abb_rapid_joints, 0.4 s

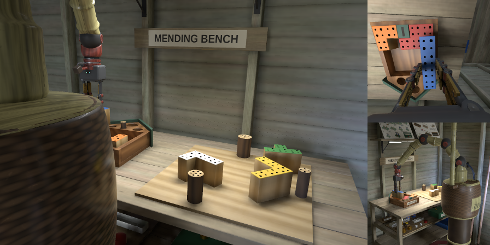R joints -30 38 31 70 1 40 24, 614 341 1000, 0 1 -100, -9 100 1, 38. Torso joints 417. Base. Camera -205 -421 1240, 88 39 -26, 41 -91 3
MoveAbsJ [-30.0,38.2,30.8,69.7,0.9,40.5,24.2], vmax, fine, tool0;
g_MoveTo 37.8;
Set_torso [417.3];
Set_base [0.0,0.0,0.0];

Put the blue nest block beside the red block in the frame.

MoveAbsJ [-30.0,40.6,31.4,68.5,0.9,38.6,24.2], vmax, fine, tool0;
g_MoveTo 28.2;
Set_base [-0.1,0.0,0.0];
